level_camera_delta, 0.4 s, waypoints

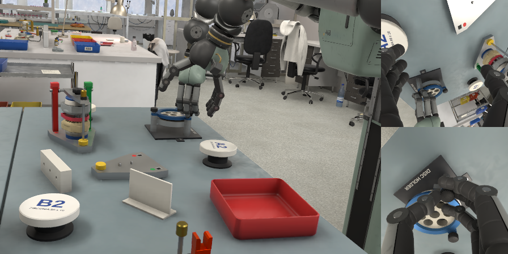R 21 300 1230, -1 100 0, -26 -1 -97, 15, tips 0 -13 143, 23 1 141, 0 20 147, -23 1 141. L 10 206 998, -38 91 17, -92 -36 -13, 109, tips 0 64 145, 23 -63 146, 0 -63 146, -23 -63 146. Base. Camera 1241, 2 27 96, 100 -8 0

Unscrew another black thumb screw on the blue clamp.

R499498496501396501485t500518492i500503502m500481494r500503502 L500500499500500500499t500501500i500500500m500500500r500500500 B500500500
